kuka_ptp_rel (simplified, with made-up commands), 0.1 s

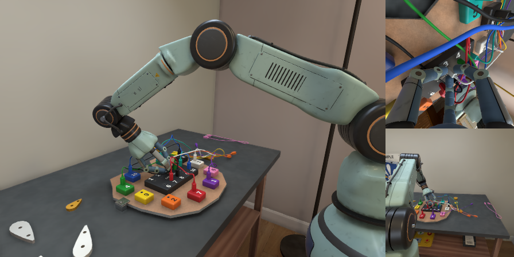R joints -16 50 66 157 -89 -17, 476 54 816, -42 -48 -77, -60 -49 63, 15, tips 0 -13 144, 15 8 146, -15 8 146. Torso joints 188. Base. Camera 34 569 1143, 53 -80 -27, -83 -56 3

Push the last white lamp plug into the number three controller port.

PTP_REL {A1 -0.27, A2 -1.15, A3 -0.03, A4 -0.07, A5 -0.09, A6 -0.34}
GRIP(26.3)
SET_thumb({thumb_x 0.0, thumb_y -1.4, thumb_z 0.2})
SET_index({index_x -1.2, index_y -1.4, index_z 0.8})
